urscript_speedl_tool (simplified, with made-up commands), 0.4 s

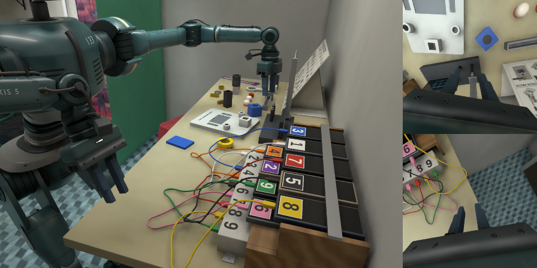R -165 363 468, 36 91 -22, -52 0 -86, 24. L 269 370 1120, 7 100 -5, 67 0 74, 44. Base. Camera 503, 0 45 89, 100 -1 0

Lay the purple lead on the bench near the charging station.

right: speedl(in_tool([0.000, 0.000, 0.000, 0.00, 0.00, 0.00]), a=5)
right: rq_move(199)
left: speedl(in_tool([0.000, 0.000, 0.000, 0.00, 0.00, 0.00]), a=5)
left: rq_move(153)
set_base([-0.019, 0.055, 0.033])
